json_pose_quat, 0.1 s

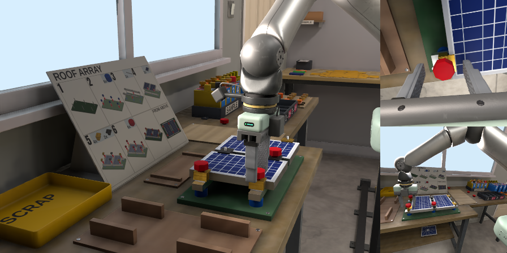R 557 -315 906, 0 0 -100, -100 8 0, 56. Base. Camera 1302 -129 1197, -88 -39 -26, -40 92 -1
{"arm": {"position": [0.557, -0.315, 0.906], "rotation": [0.001, 0.680, -0.733, 0.001], "gripper": 0.056}, "base": [0.000, 0.000, 0.000]}

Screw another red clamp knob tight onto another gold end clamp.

{"arm": {"rotation": [0.001, 0.844, -0.536, 0.001]}}
